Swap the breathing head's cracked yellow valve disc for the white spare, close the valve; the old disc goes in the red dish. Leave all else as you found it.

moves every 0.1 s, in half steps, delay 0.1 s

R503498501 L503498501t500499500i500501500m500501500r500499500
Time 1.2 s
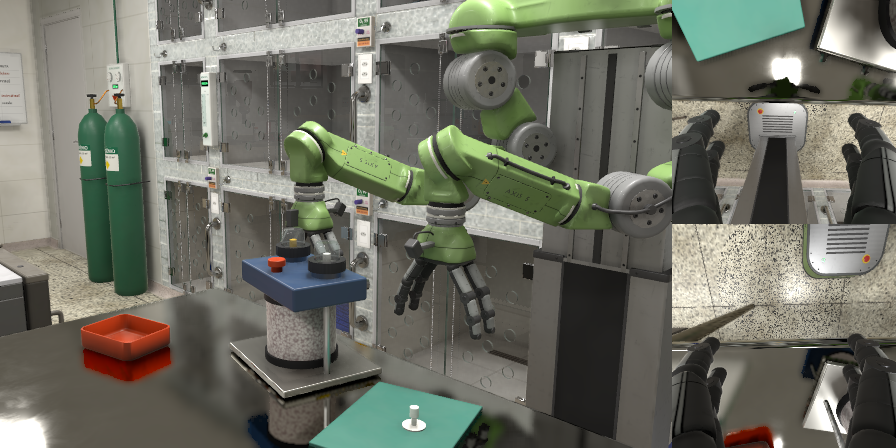C511 R489579551500600500569500427126t518426647i518574647m482574647r482426647e561537568 L544579490500600500431500573126t518574647i518426647m482426647r482574647e618535497

Rt500506500i500494500m500494500r500506500 L500486500499500504500t500494500i500506500m500506500r500494500
Rt500512500i500489500m500489500r500511500 L495468497499500509500t500488500i500512500m500512500r500488500e500500500
Rt500511500i500489500m500489500r500511500e500500500 L490440495499500515500t500489500i500511500m500511500r500489500e499500498
Rt500509499i500490499m500490499r500510499 L483414493497500522500t500491500i500511500m500511500r500489500
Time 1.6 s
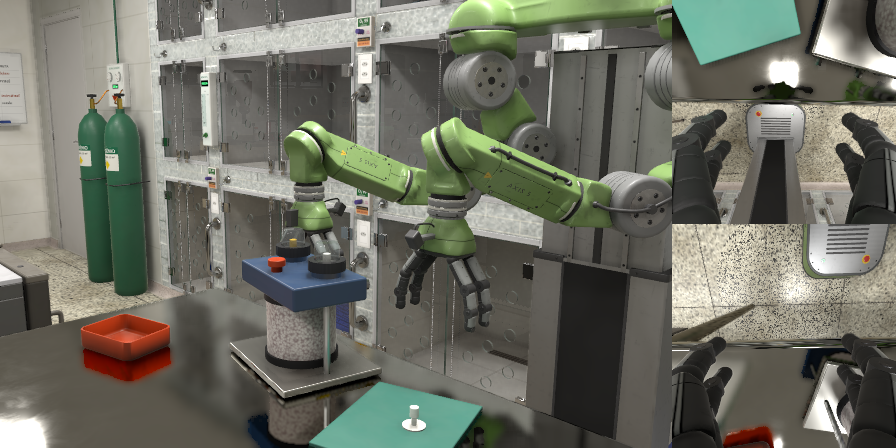C511 R489579552500600500569500427114t518435647i518565647m482565647r482435647e561537568 L543574489496600499432498573113t518565647i518435647m482435647r482565647e619535497

Rt500506500i500489500m500489500r500511500 L479398492496500527500t500494500i500511500m500511500r500489500
Rt500505500i500489500m500489500r500511500 L477394493496500527500t500495500i500511500m500511500r500489500
Rt500505500i500488500m500488500r500512500 L472394490497500524500t500495500i500511500m500511500r500489500
Rt500507500i500496500m500496500r500504500 L460398486497500518500t500493500i500504500m500504500r500496500
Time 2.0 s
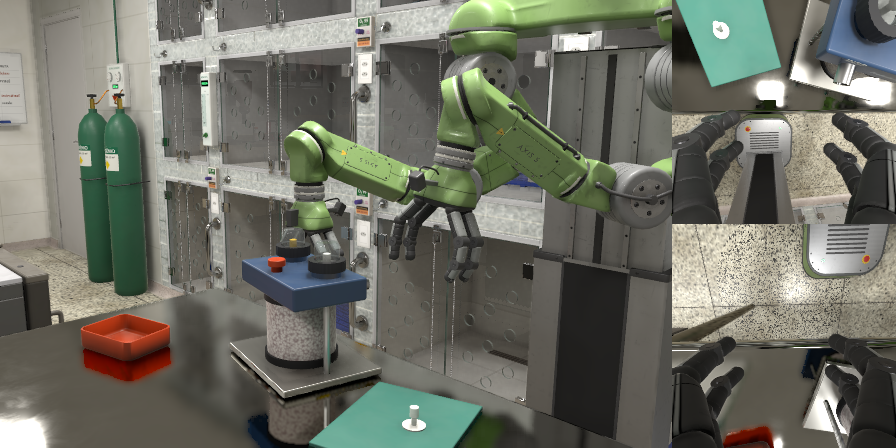C511 R489579551500600500569500427092t518444647i518552647m482552647r482448647e561537568 L537553488477597497433487573092t518556647i518448647m482448647r482552647e618531497

Rt500508500i500496500m500496500r500504500 L439424480501500502500t500492500i500504500m500504500r500496500e419458485
Rt500508500i500497500m500497500r500503500 L420454474503500484500t500492500i500503500m500503500r500497500
Rt500507500i500481498m500481498r500519498 L411478473504500473500t500492500i500518498m500518498r500482498
Rt500499500i500498500m500498500r500502500 L416492475503500470500t500501500i500502500m500502500r500498500
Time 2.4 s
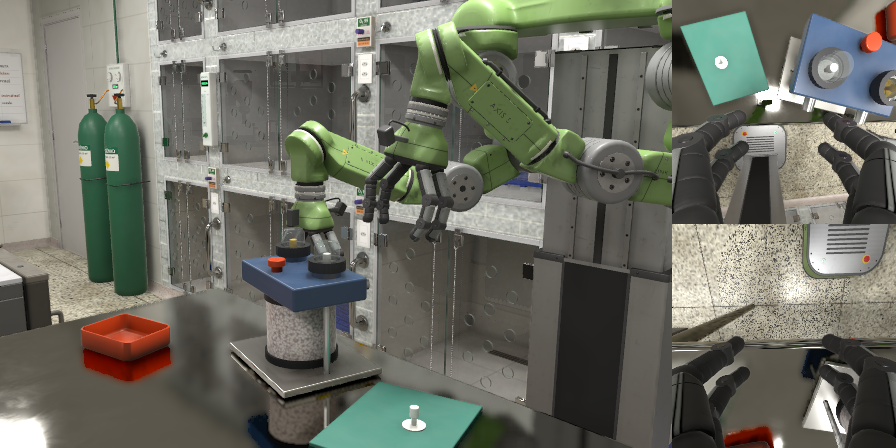C511 R489579551500600500569500427077t518453647i518546647m482546647r482454647e561537568 L523540483481598498433488573076t518547647i518454647m482454647r482546647e603521494

Rt500502500i500497500m500497500r500503500e500502500 L432498478502500474500t500499500i500504500m500504500r500496500e408420482
Rt500501500i500508501m500508501r500492501 L453498484502500480500i500493500m500493500r500507500
L472498490503500489500t500499500
Ri500504500m500504500r500496500 L491502497501500496500i500496500m500496500r500504500
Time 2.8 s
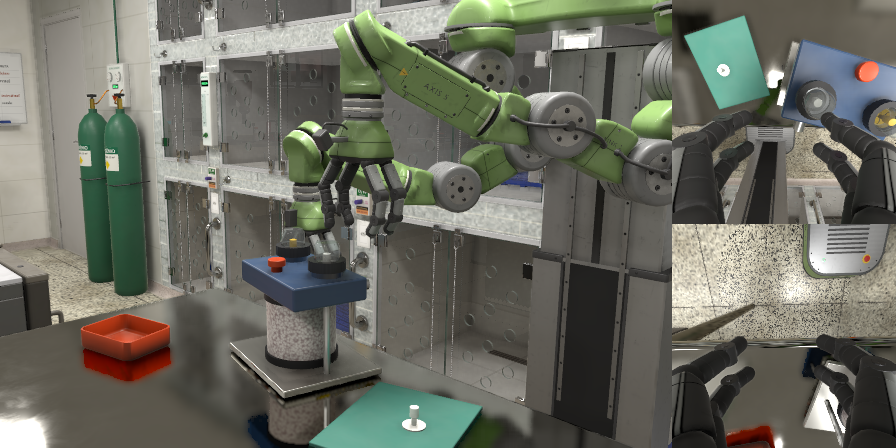C511 R488579551500600500569500427071t518455647i518542647m482542647r482458647e561537568 L510539479499600500432500573071t518545647i518458646m482458646r482542646e584504491

hold
hold
hold
hold
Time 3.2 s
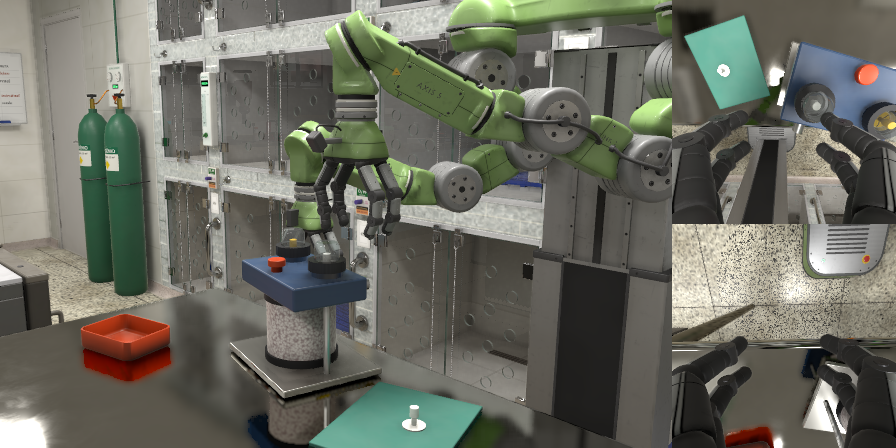C511 R489579552500600500569500427074t518455647i518545647m482545647r482455647e561537568 L509539479500600500432500573074t518545647i518455647m482455647r482545647e581502490

hold
R504498499 L506498500
hold
hold
R504498501
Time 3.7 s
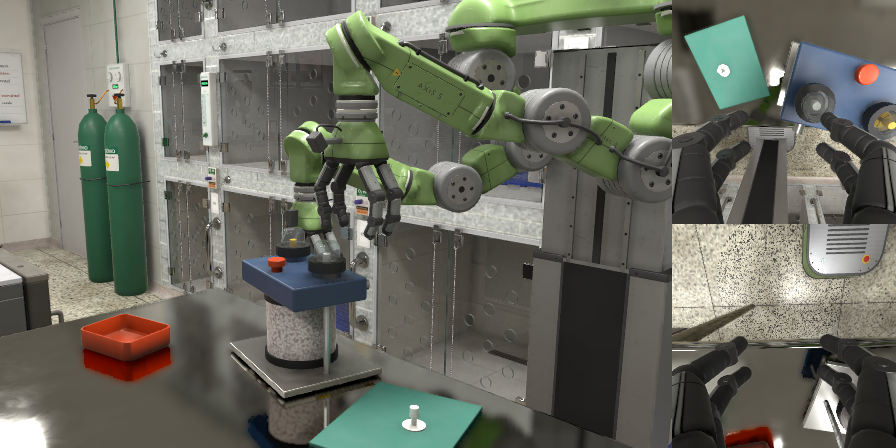C511 R489579551500600500569500427074t518455647i518545647m482545647r482455647e561537568 L509539479500600500432500573074t518545647i518455647m482455647r482545647e581502490

hold
hold
B500495500
B499485500
B498471500
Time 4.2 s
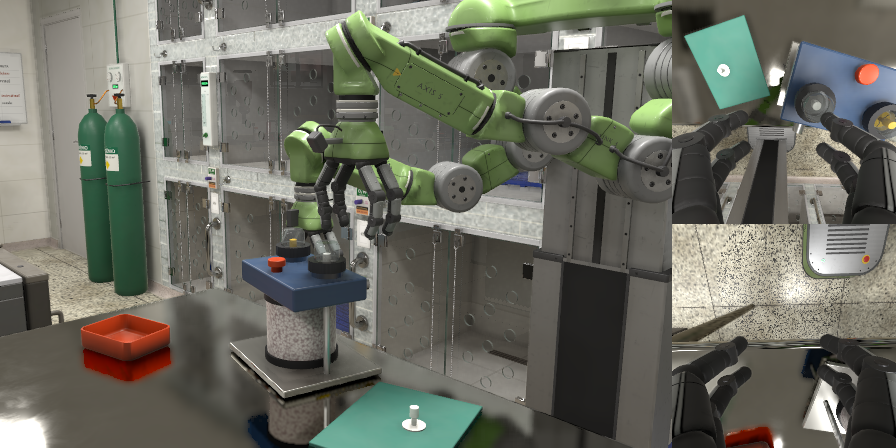C511 R489579552500600500569500427074t518455647i518545647m482545647r482455647e561537569 L509539479500600500432500573074t518545647i518455647m482455647r482545647e581502490

B497460500
B497452499
B497448499
B497447499
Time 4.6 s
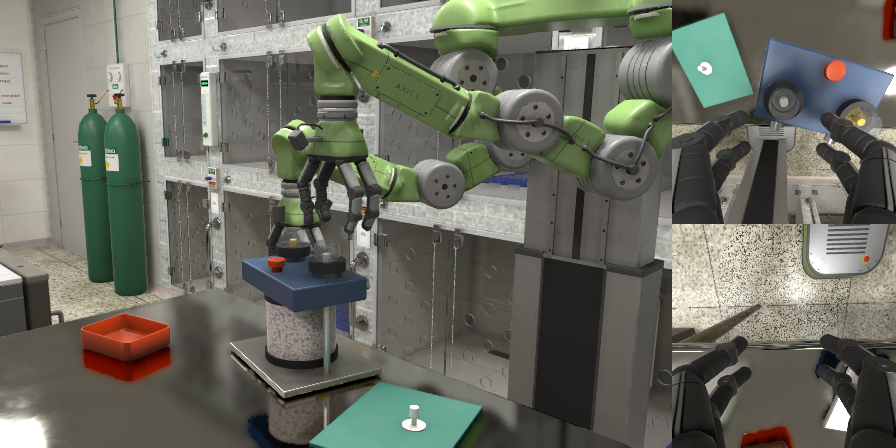C511 R479578563500600500569500427074t518455647i518545647m482545647r482455647e551537580 L500539491500600500432500573074t518545647i518455647m482455647r482545647e571502502

B497451500
B497459500
B498470500
L510498492 B499482500
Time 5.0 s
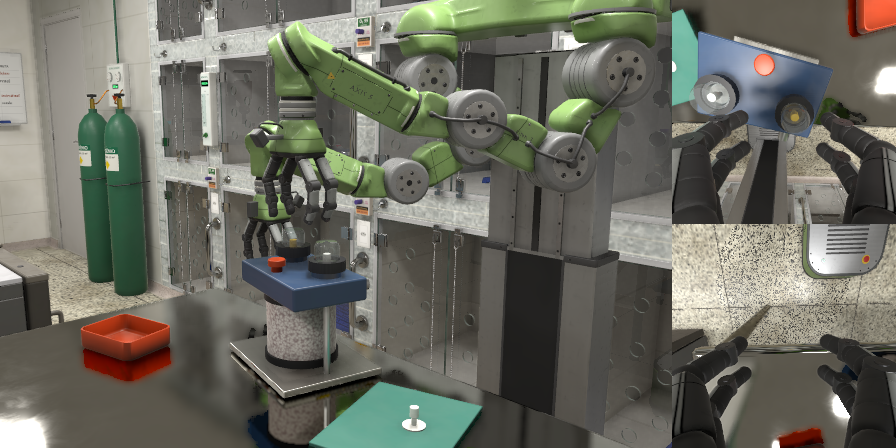C511 R465579580501600500568499427074t518455647i518545647m482545647r482455647e539537596 L485539508500600500432501573074t518545647i518455647m482455647r482545647e558502518

hold
hold
hold
hold
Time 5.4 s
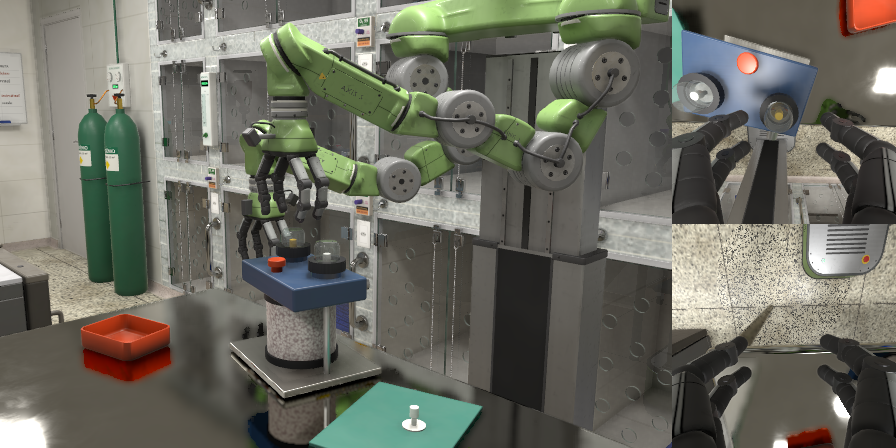C511 R463579583500600500568500427074t518455647i518545647m482545647r482455647e536537600 L483539511500600500432500573074t518545647i518455647m482455647r482545647e556502521

hold
hold
hold
hold
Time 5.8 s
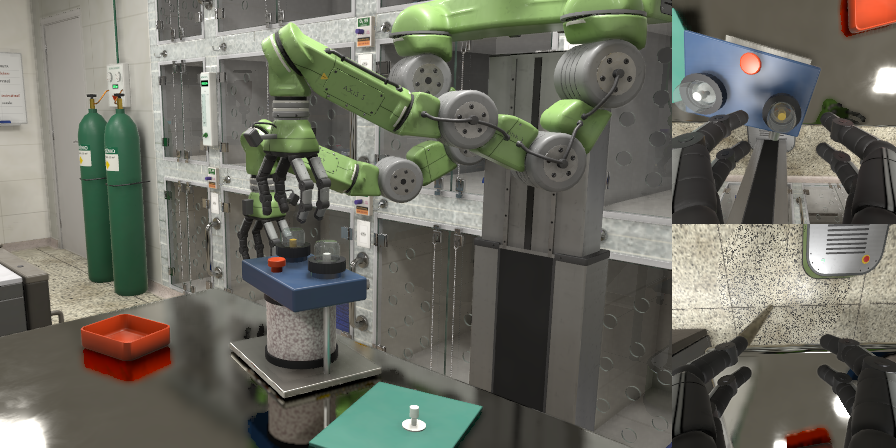C511 R463579583500600500568500427074t518455647i518545647m482545647r482455647e536537599 L483539510500600500432500573074t518545647i518455647m482455647r482545647e555502521

hold
hold
L506516494t500499500i500502500m500502500r500498500
L508536491t500495500i500505500m500505500r500495500
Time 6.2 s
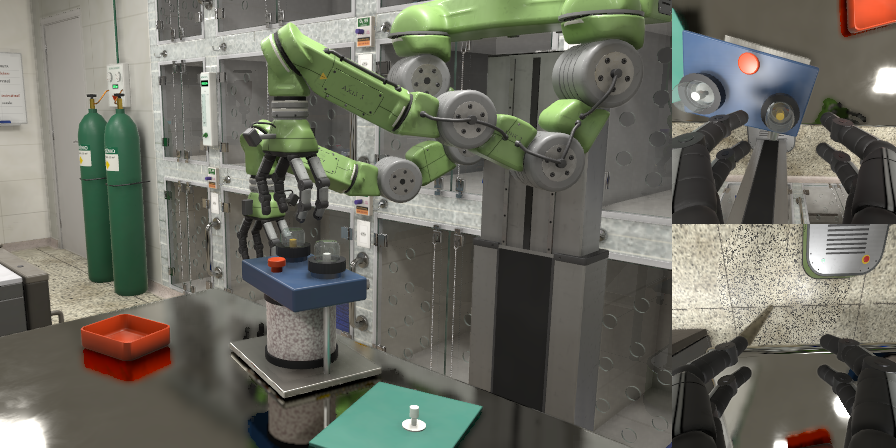C511 R463579583500600500568500427074t518455647i518545647m482545647r482455647e536537600 L483539510500600500432500573074t518545647i518455647m482455647r482545647e555502521

L506554492e507536496
Re497498499 L503560497t500496500i500505500m500505500r500495500e508540497
L504554499t500495500i500505500m500505500r500495500
L504540499501502502500t500497500i500505500m500505500r500495500
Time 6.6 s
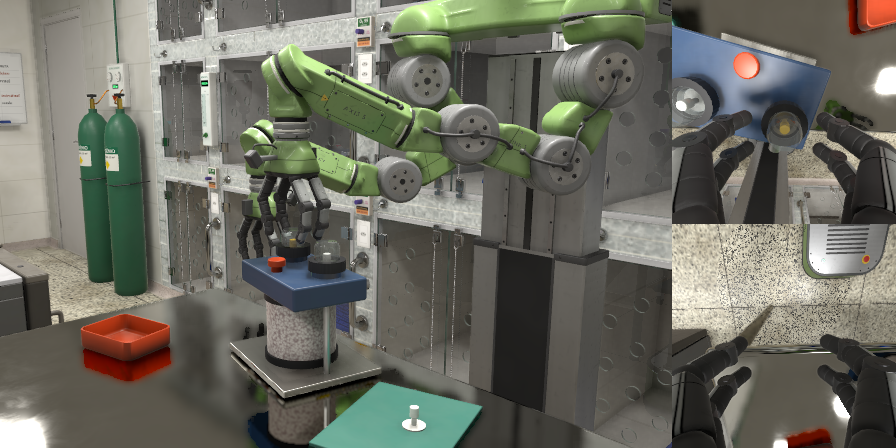C511 R463579583500600500568500427074t518455647i518545647m482545647r482455647e535537600 L483549509500600500432500573064t518540647i518460647m482460647r482540647e557509521

L504520499t500488497i500517497m500517497r500483497
L504506501500500500500t500496500i500504500m500504500r500496500
L504498501500498500500t500495500i500504500m500504500r500496500
Lt500497500i500505500m500506500r500493500
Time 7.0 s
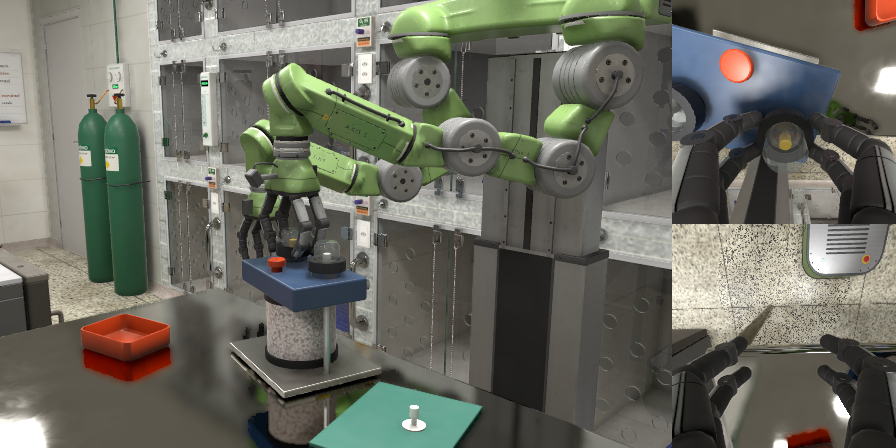C511 R463579583500600500568500427074t518455647i518545647m482545647r482455647e536537600 L484555509500600500432500574045t518532646i518471645m482470646r482532646e557514521

Lt500486497i500520495m500521495r500479495
Lt500477493i500532488m500532488r500467488
Lt500476492i500534486m500534486r500464486
hold
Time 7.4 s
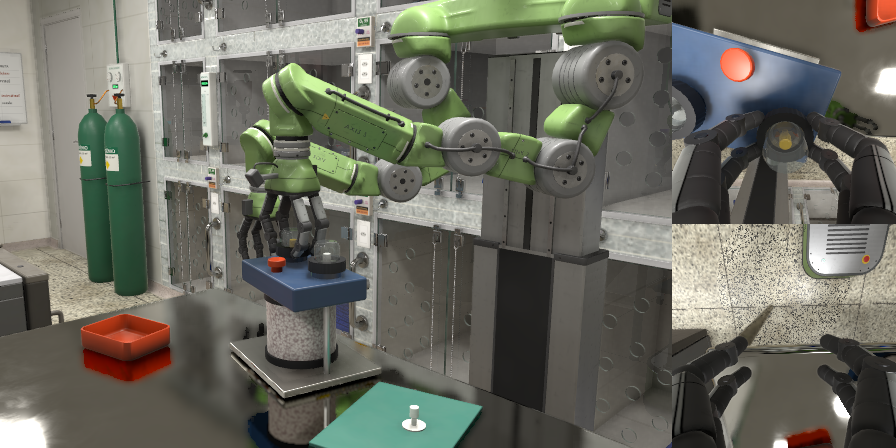C511 R463579583500600500568500427074t518455647i518545647m482545647r482455647e536537600 L484555509500600500432500573040t519529646i518473646m482473646r482530646e557514521

hold
Lr500465486
L502496499
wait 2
Rt500505500i500495500m500495500r500505500 L504494499500466500500
Rt500511500i500489500m500489500r500511500 L504494499500430500500e500498500
Rt500512500i500488500m500488500r500512500 L502496499498404501500e498494501
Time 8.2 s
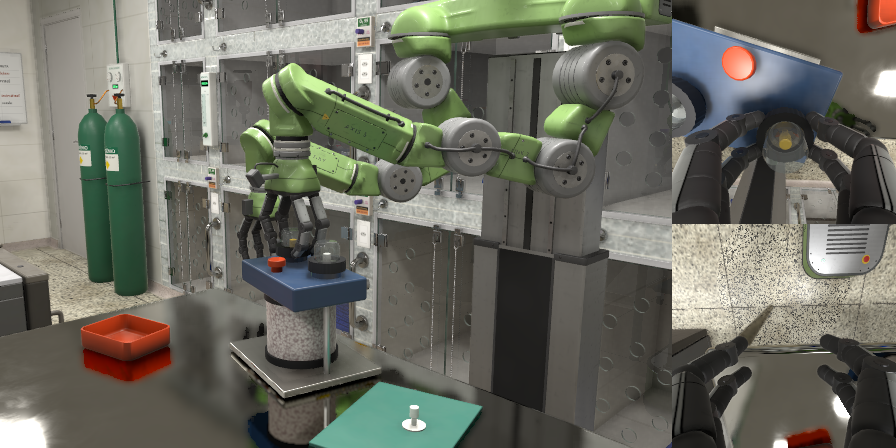C511 R463579583500600500568500427072t518456647i518544647m482544647r482456647e536537600 L484555509500600501426500567039t519529646i518473646m482473646r482529646e557514521

Rt500512500i500488500m500488500r500512500 L502494499498390501500e498492501
Rt500512500i500488500m500488500r500512500 L504494499500384500500e496496499
Rt500502500i500498500m500498500r500502500 L502494499500384500500e496498499
Rt500510497i500485496m500485496r500515496 L502494499499384498500e496496499
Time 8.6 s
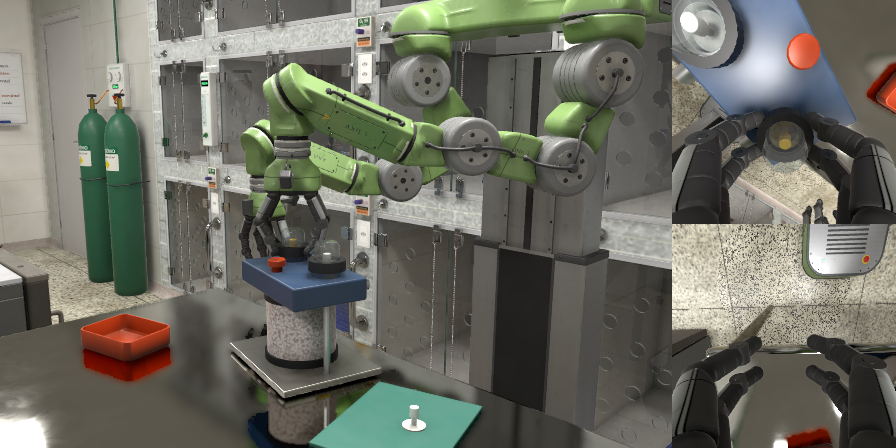C511 R463579583500600500568500427042t518472647i518530647m482530647r482470647e536537600 L484555509500600500400500499039t519529646i518473646m482473646r482529646e557514521

Rt500503500i500497500m500497500r500503500 L503494497499382498500e496494499
Rt500504500i500496500m500496500r500504500 L503494497500384500500e497494499
Rt500510497i500486496m500486496r500514496 L503494497500384500500e497494499
Rt500500501i500499500m500499500r500501500 L503494497500384500500e496494499
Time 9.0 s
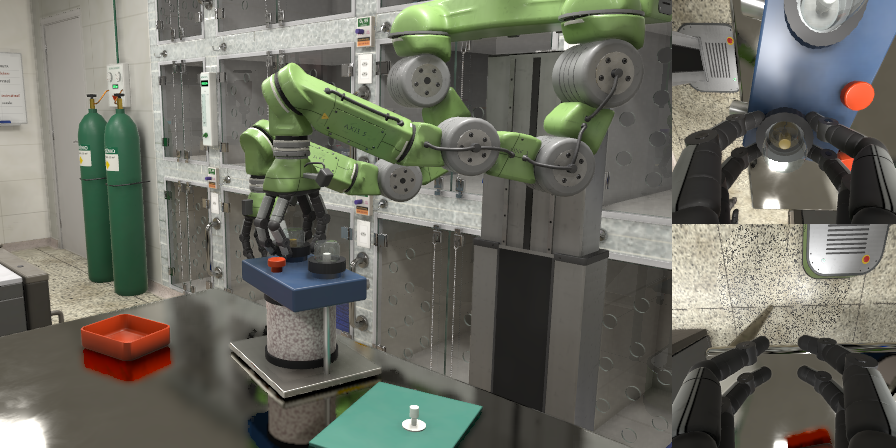C511 R463579583500600500568500427029t518478646i518523646m482523646r482477646e536537600 L484555509500600500434500425039t519528646i518473646m482473646r482529646e557514521

Rt500497501 L503494497499384498500e495494497
L503494497499384498500e495496497
L503494497500384500500e497496497
L505494496500384500500e497496499
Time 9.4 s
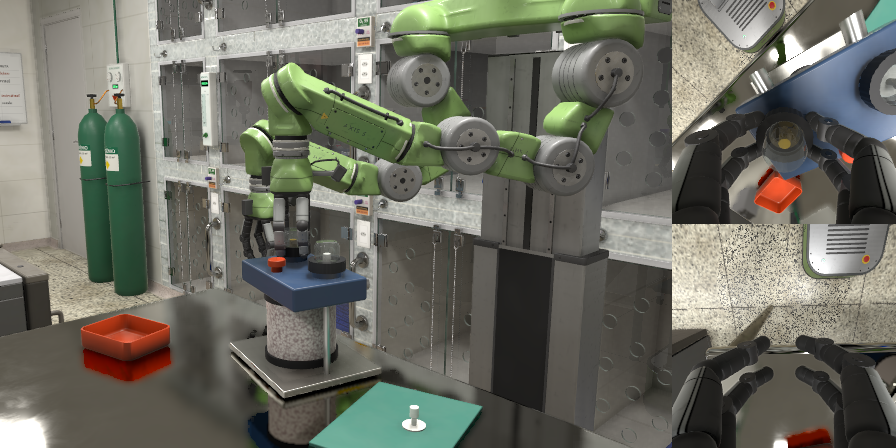C511 R463579583500600500568500427026t518478646i518521646m482521646r482479646e536537600 L484555509501600500511500401039t519528646i518473646m482473646r482529646e557513521

L505494496500384500500e496496499
L505494496500384500500e497496497
L505494496500384500500e497498499
L505494496500384500500e497498499
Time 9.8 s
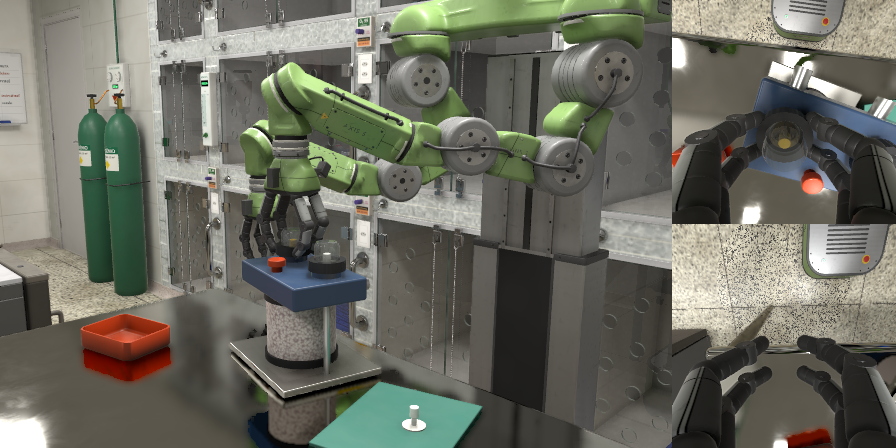C511 R463579583500600500568500427028t518478647i518521646m482521646r482479646e536537600 L483555509500600501581500441039t519528646i518473646m482473646r482529646e557513521

L506494498500384500500e497498499
L506494498500382500500e499496498
L506494498500386500500
L506494498500396500500e495508497
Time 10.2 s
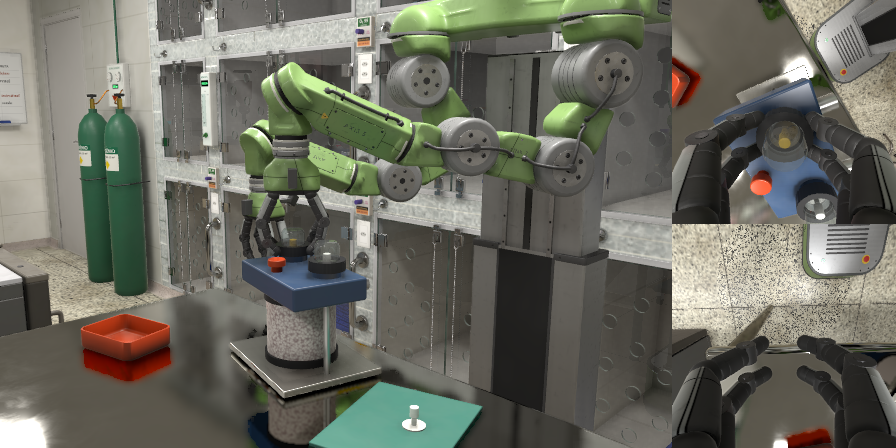C511 R463579583500600500568500427028t518478647i518521646m482521646r482479646e536537600 L483555509500600501598500521039t519528646i518473646m482473646r482529646e557514521

L506494498500412500500t499484495i501526491m501526491r501473491
L506494498500446500500t500494499i500509498m500509498r500490498
L506494498500478500500t500501500i500499500m500499500r500501500
Lt500501500i500499500m500499500
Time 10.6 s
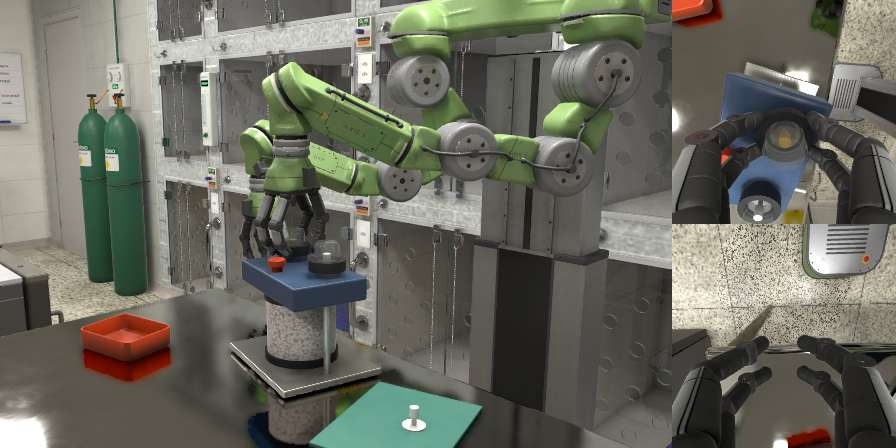C511 R463579583500600500568500427028t518478647i518521646m482521646r482479646e536537600 L483554509500600501568500573041t519529646i518473646m482472646r482529646e556516521

Lt500501500i500499500m500499500r500501500
Lt500501500i500498500m500499500r500501500
Lt500503500i500497500m500497500r500503500
Li500497500
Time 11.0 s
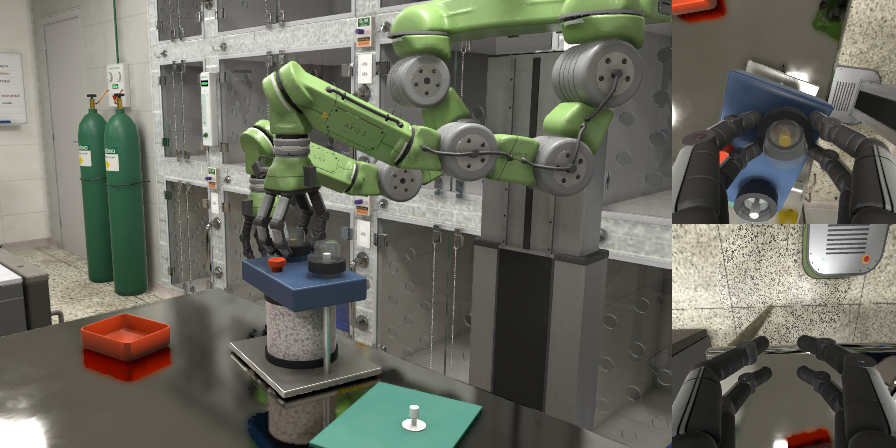C511 R463579583500600500568500427028t518478647i518521646m482521646r482479646e536537600 L484554509500600500567500575047t519532647i518469646m482470646r482532647e556516521

Lt500502499
Li500498500m500498500
L503502503t499500500i500498500m500498500
Li500498500
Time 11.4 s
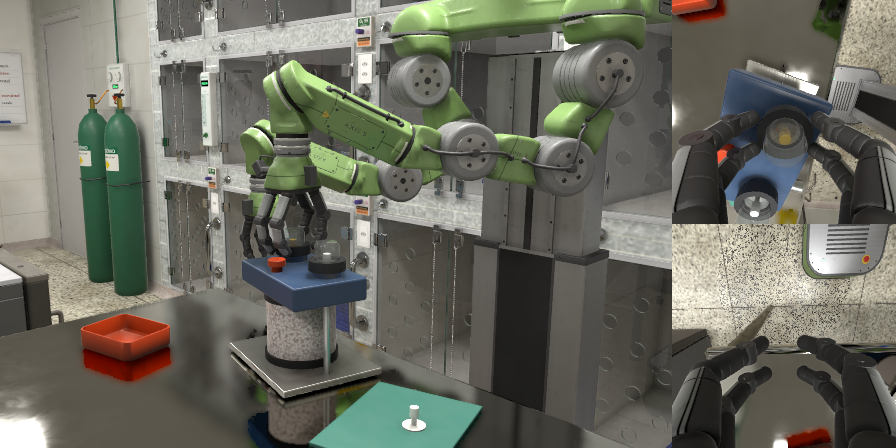C511 R463579583500600500568500427028t518478647i518521646m482521646r482479646e536537600 L484554509500600501567500574052t519535646i518467646m482467646r482534646e556516520

L504500501t499500501r500501500
hold
hold
L504498501500532500500
L503498501501568502500
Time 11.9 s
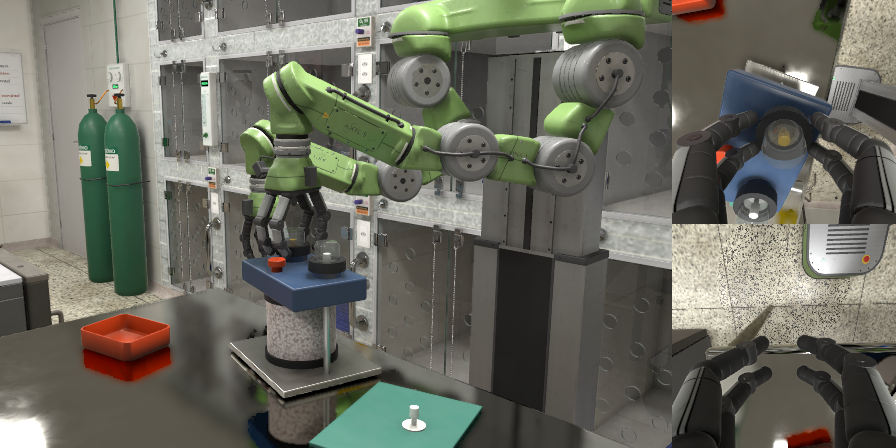C511 R463579583500600500568500427028t518478647i518521646m482521646r482479646e536537600 L484554509500600501568500573053t518535647i518466646m482466646r482535646e556516521

L503498501501596502500
Re497502499 L504498499500608500500e504472501
L504498499500614500500
L502498499501616502500
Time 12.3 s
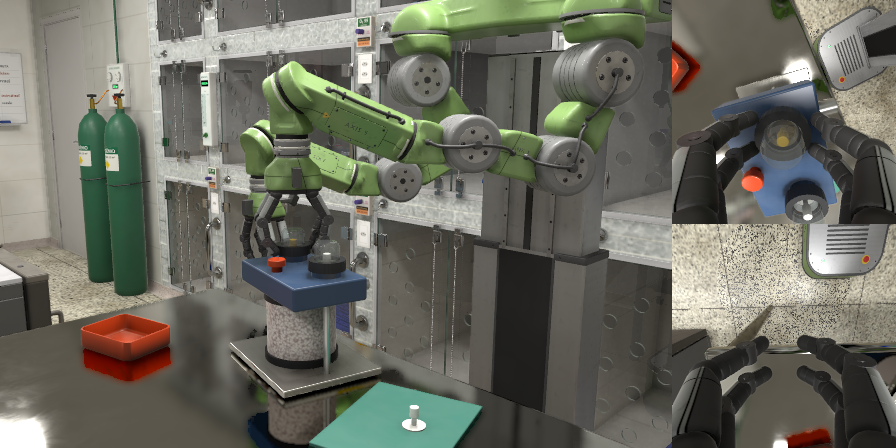C511 R463579583500600500568500427028t518478647i518521646m482521646r482479646e536537600 L484554509500600501599500512053t518535647i518466646m482466646r482535646e557512521

L504500501500616500500
L504498499500616500500e498494501
L503498501501614502500
L502498499501614502500e497500499
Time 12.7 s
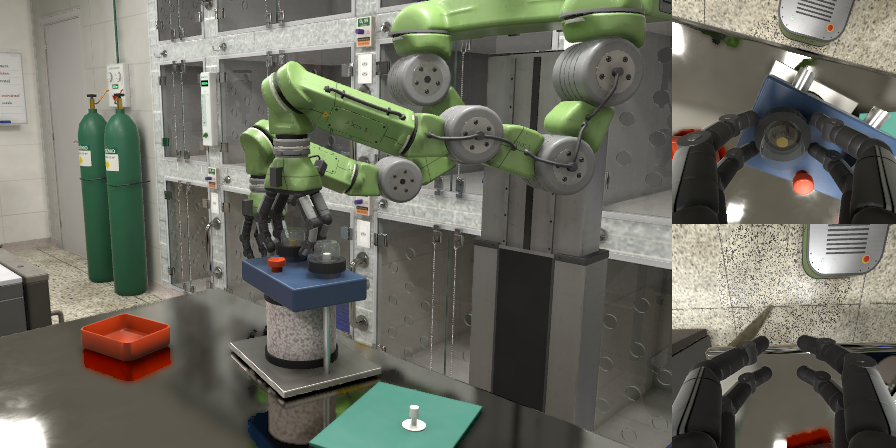C511 R463579583500600500568500427028t518478647i518521646m482521646r482479646e535537600 L484554509501600501575500434053t518535647i518466646m482466646r482535646e558509521

L504496501500616500500e496498499
L504500501500616500500e496502499
L503500501500616500500e498502501
L504500499501616502500e498502501
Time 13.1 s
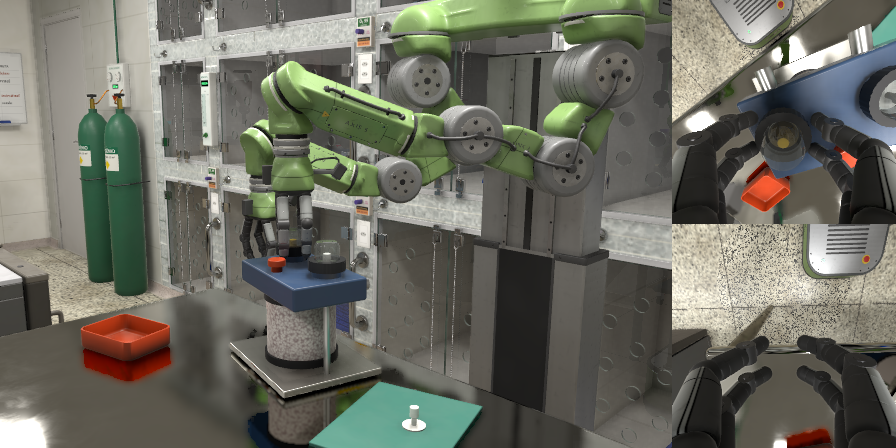C511 R463579583500600500568500427028t518478647i518521646m482521646r482479646e535537600 L484554509501600501503501400053t518535647i518466646m482466646r482535646e558509521

L504498499501616502500e500500500
L504498499501616502500e498500501
L504498501500616500500e498500501
L504498501500614500500e498500501
